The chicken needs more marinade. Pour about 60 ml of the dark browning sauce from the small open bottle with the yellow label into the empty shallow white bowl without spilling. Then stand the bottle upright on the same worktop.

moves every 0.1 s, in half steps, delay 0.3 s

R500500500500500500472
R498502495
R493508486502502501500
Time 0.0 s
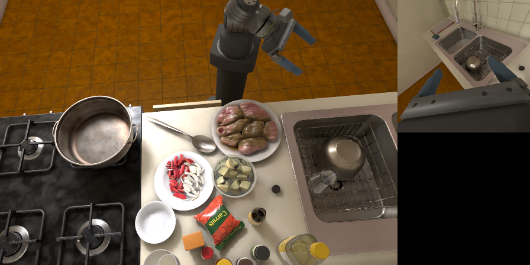C565 R572655380581543461455504411110

R483516470503506504500
R472524451502510505500
R462534431504512506500
R455542417504514506500
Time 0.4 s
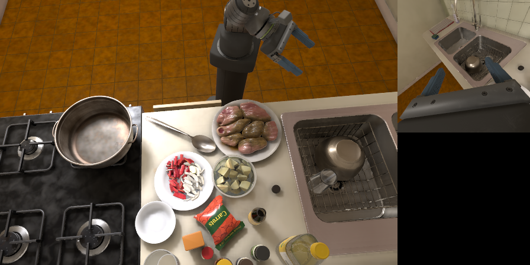C565 R571656378581544460454505411086

R449548412506516507500
R446550408505516509500
R444552409505516509500
R446550413504514506500
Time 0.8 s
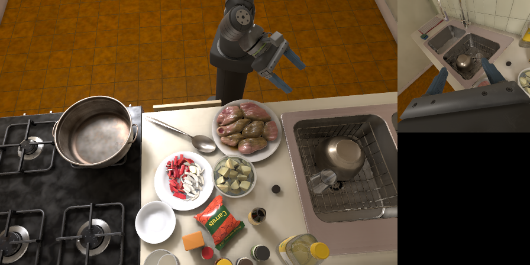C565 R563663364575548455446505416082

R444554409504514506500
R446552413504514506500
R446554413503514508500
R448554413503514508500
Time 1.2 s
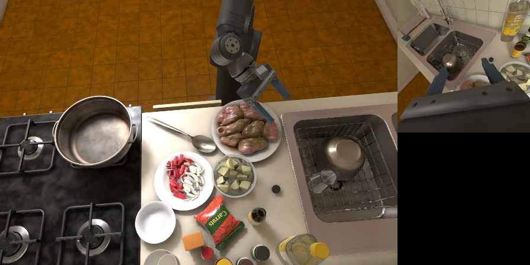C565 R551674345568554449438505422082

R449558412504514506500
R450558414504514506500
R452560415504514506500
R454562414506514507500
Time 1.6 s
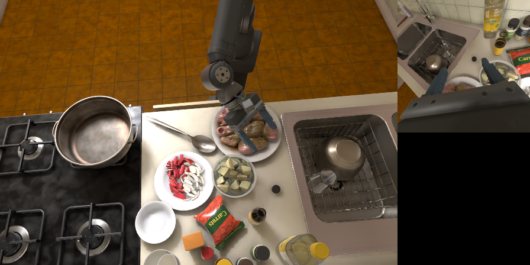C565 R539687324559559445430503429082

R461564415506514507500
R465568415503514508500
R474566424503514508500
R486560436502512505500
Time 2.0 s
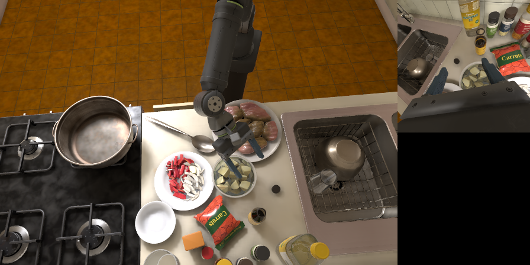C565 R530699307551563442423503436082

R497546454503510504500
R502532472501506503500
R503514488
hold
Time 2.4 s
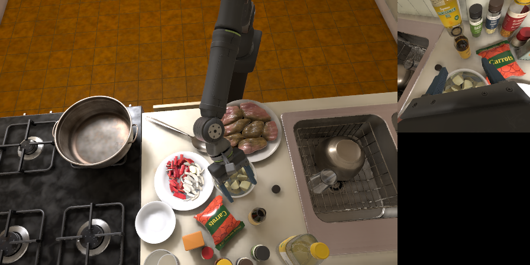C565 R526711294544566439419501442082

R503502499
R502500501
hold
R504500497
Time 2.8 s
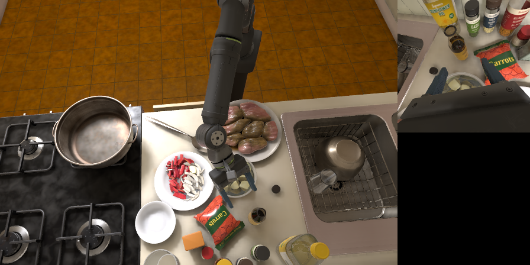C565 R527714292542567439418500443082

R511504490500500500493
R524510478
R536518466500500500486
R542526454
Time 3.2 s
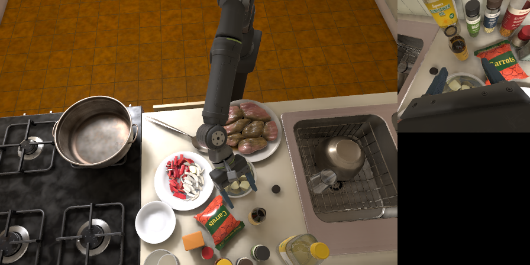C565 R527714291542567439418500443082

R544530450500500500492
R536530453
R531526457500500500492
R522518468
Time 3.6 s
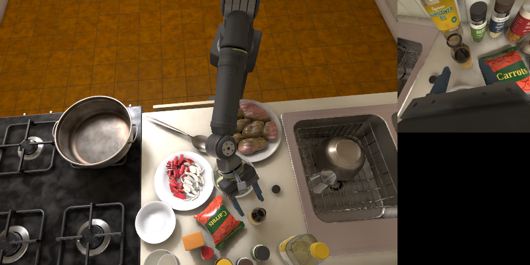C565 R535718284542567439418500443060

R517514477
R510508487
hold
hold
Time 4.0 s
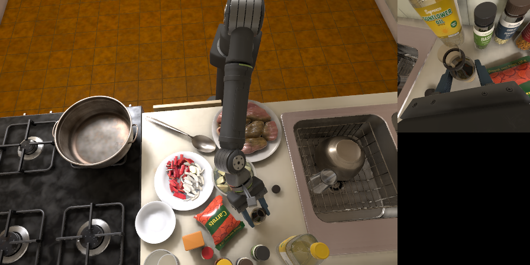C565 R541723276542567439418500443052

R498500499500500500497
R498500499500500500496
hold
hold
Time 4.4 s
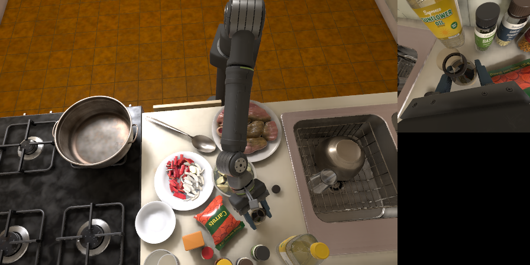C565 R541724275542567439418500443052

R500500500500500500497
hold
R500500500500500500497
hold
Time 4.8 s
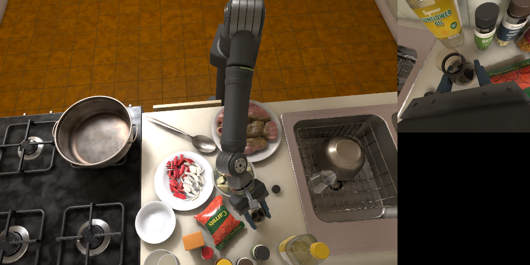C565 R541724275542567439418500443045

hold
R500494500
R500486500
R499466502
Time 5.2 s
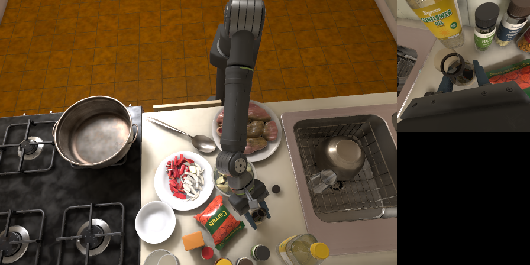C565 R541724275542567439418500443044

R500446504
R499430506
R501430507
R500442509
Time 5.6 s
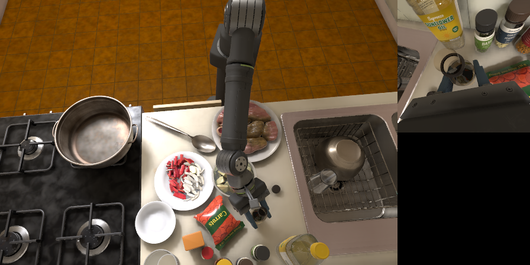C565 R541718275542567439418500443044

R499460506
R498478504
hold
hold
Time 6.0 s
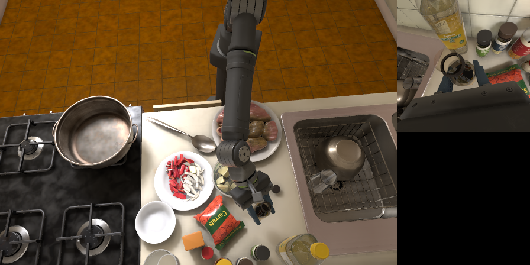C565 R541706277542567439418500443044

hold
hold
R492498503
R480498506501502503500
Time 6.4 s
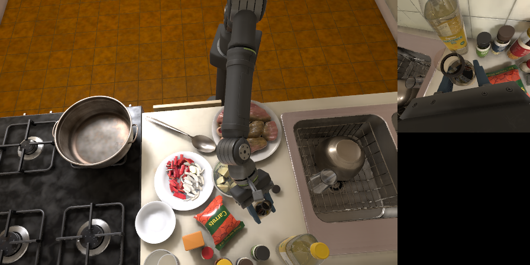C565 R541705277542567439418500443044

R460496510504504506500
R440496514506506512500
R416496518508508515500
R401498522510510520500
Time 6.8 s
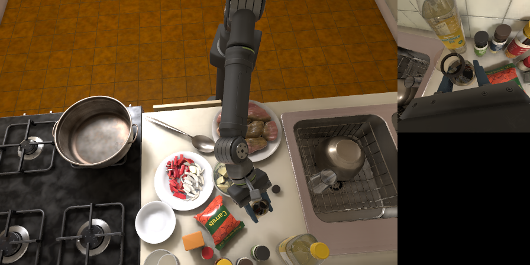C565 R537705278540568439417499444044

R392502522511512523500
R388506522512514526500
R387510519514516527500
R388512517515516529500
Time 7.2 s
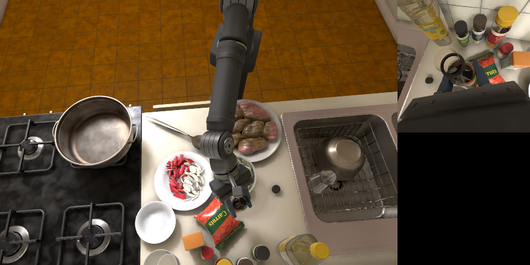C565 R521704281529575441415493449044

R386514517514516531500
R387516515514516531500
R388518513517516530500
R388520513516516532500
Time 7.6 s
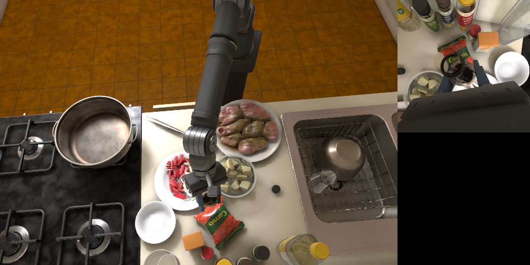C565 R495707286505585448412479457044

R393518511514516531500
R394518509514516531500
R395518506516518532500
R397516507516518532500
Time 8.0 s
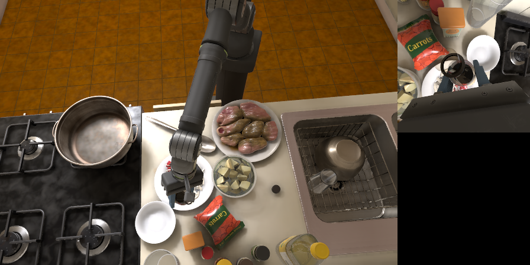C565 R475710288484588456413466463044

R398516505516516532500
R401514504515516529500
R417512503514514527500
R430508502511512523500
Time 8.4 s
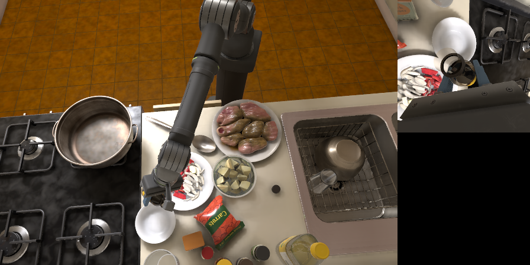C565 R454714290461587469418452469044

R455504501507508517500
R471504500504504511500
R488500501
R496502500
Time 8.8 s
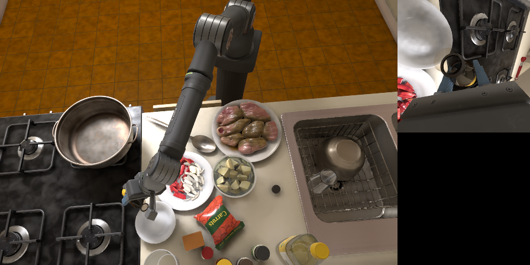C565 R437716290444580481425441471044

R500500500
hold
hold
hold
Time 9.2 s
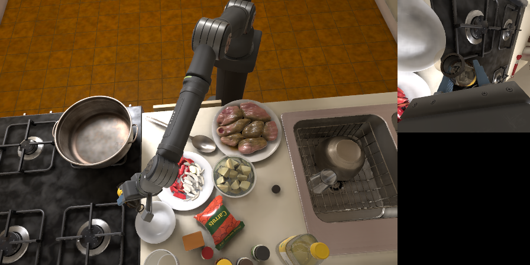C565 R435716290441579482426439471044

hold
hold
hold
R499502502505502504500
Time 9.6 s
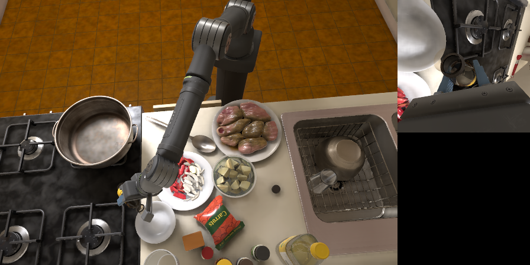C565 R435716290441579482426439471044

R496504503507502508500
R496508503514500513500
R494506504516500518500
R496512505518500522500
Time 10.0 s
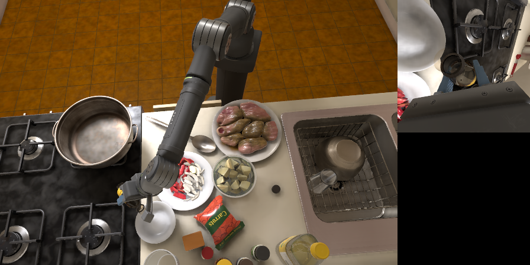C565 R435717290439578485428437470044

R495512506520500523500
R496510505519500520500
R496510503516500517500
R496506503512500512500
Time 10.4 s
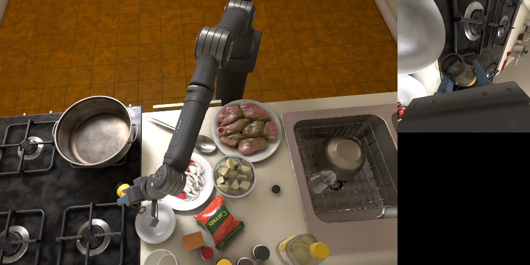C565 R433719291430571492436433463044

R497504501509500509500
R499502502506500507500
R500504500506500507500
R499504502506500507500
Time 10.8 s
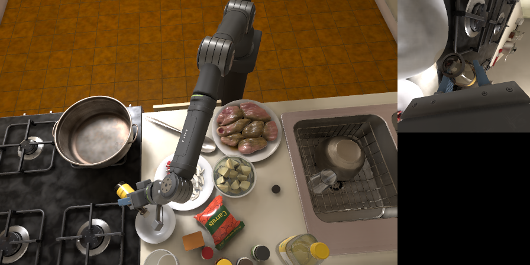C565 R433720292423564499443430456044

R499504502506500505500
R499500502506500505500
R498500499504500506500
R500500500504500506500
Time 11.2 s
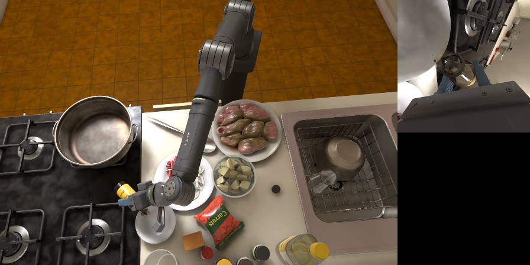C565 R433721292420560502446430453044

R500502500505500504500
R500500500505500504500
R500500500505500504500
R502496501505500504500
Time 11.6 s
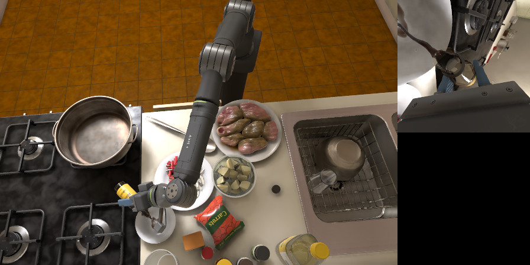C565 R432721292418557504449429451044

R500498500505500504500
R500496500503500504500
R500498500503500504500
R500496500503500504500
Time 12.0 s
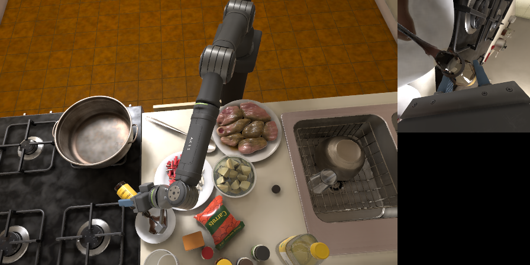C565 R432721292416554506451429449044

R500498500505500504500
R499496502505500504500
R500498500503500504500
R500496500503500504500
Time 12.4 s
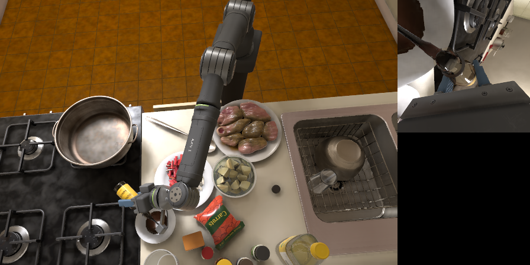C565 R432720292414551507453429447044

R500496500503500504500
R500496500503500504500
R500496500503500504500
R500496500503500504500
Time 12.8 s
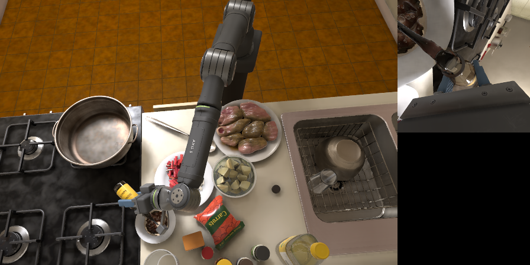C565 R432720292413549508455429445044

R500496500503500504500
hold
R500498500
R500500500499500497500
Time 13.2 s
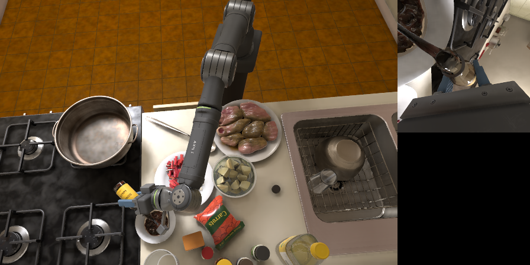C565 R432719292412547509457429444044

R500506500494500493500
R500510500488500488500
R500510500484500483500
R503504499480500477500
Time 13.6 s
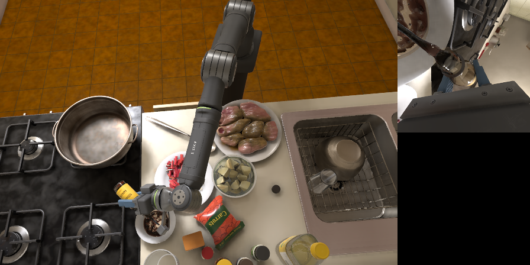C565 R432719292412547509456430444044

R504496497477500474500
R504488495475500473500
R504486495475500473500
R507486494476500475500
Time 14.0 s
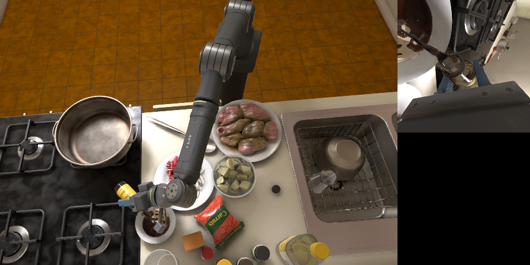C565 R433721292419559502447430453044

R507486494481500480500
R506492496487500485500
R504494497492500489500
hold
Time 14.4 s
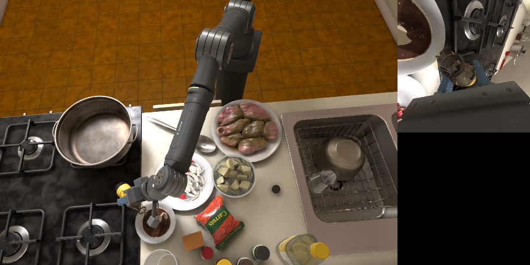C565 R434718291431572491435433465044

hold
hold
hold
hold
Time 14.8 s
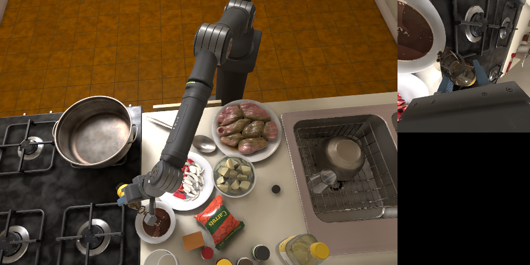C565 R434717290436576488430436468044

hold
hold
hold
hold
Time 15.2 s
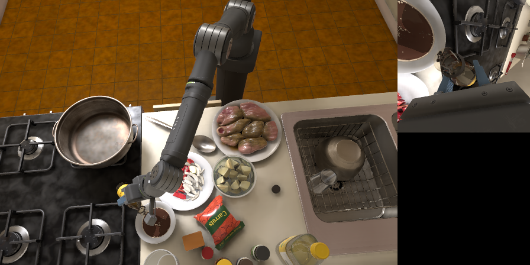C565 R434717290436576488430436468044

hold
hold
hold
hold
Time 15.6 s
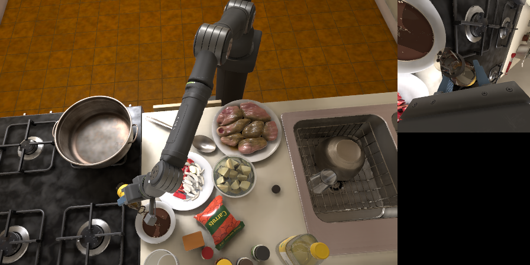C565 R434717290436576488430436468044

R507498499497498496500
R520498500496496494500
R538494500493494486500
R556494498490490480500
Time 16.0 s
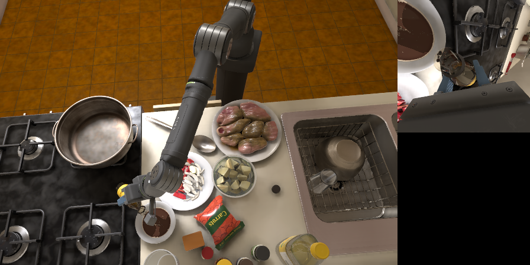C565 R434717290436576487430436468044

R575488496486488473500
R588488496485486471500
R598484494484484468500
R603482493485484466500
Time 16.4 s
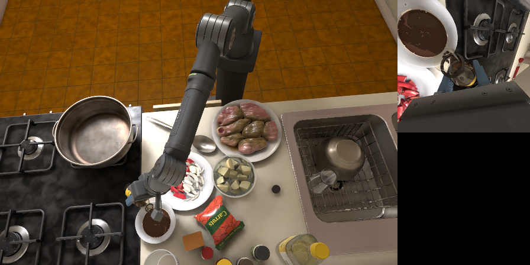C565 R446716290448582478424443467044

R606480491483484465500
R605478488483484465500
R610478488483484465500
R611478486485484466500
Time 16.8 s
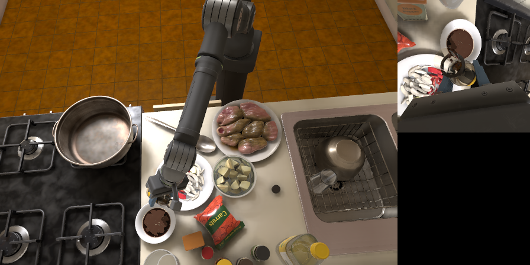C565 R466713289470588464417458464044

R613478485485484466500
R616478484483482465500
R617480482482482467500
R618482481482484467500
